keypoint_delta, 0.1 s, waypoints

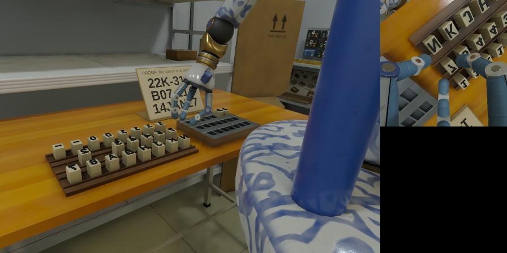R -4 228 650, -33 91 -23, -87 -20 45, 42, tips 0 -29 146, 25 14 147, -25 15 147. Base. Camera 315, 2 37 93, 100 -5 0

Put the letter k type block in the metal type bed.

R485502476506500497497498500t500500500i500500500m501500500 B501499500
